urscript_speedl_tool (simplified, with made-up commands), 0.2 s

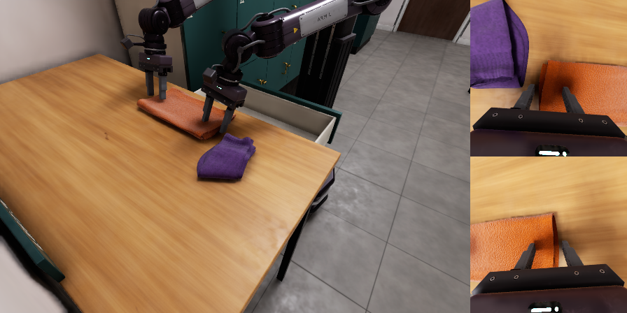R -250 398 729, -8 95 -31, -78 14 61, 54. L -51 399 571, -28 95 -15, -78 -14 61, 56. Base. Camera 1227, 1 68 73, 100 -2 0

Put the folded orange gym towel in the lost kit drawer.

right: speedl(in_tool([-0.014, -0.006, 0.047, 0.01, -0.01, 0.00]), a=5)
right: rq_move(170)
left: speedl(in_tool([-0.013, 0.002, 0.047, -0.01, -0.02, 0.04]), a=5)
left: rq_move(170)
set_base([0.000, 0.000, 0.00])
